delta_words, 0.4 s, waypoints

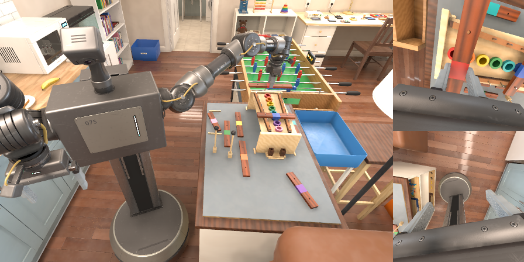R -356 485 306, 0 100 0, -95 0 -33, 110. L 431 633 1107, 0 100 -1, -5 -1 -100, 33. Base. Camera 866, 0 67 74, 100 0 0

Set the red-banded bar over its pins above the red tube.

R right 0 L right 6 down 36 away 14 cw 1 close 8
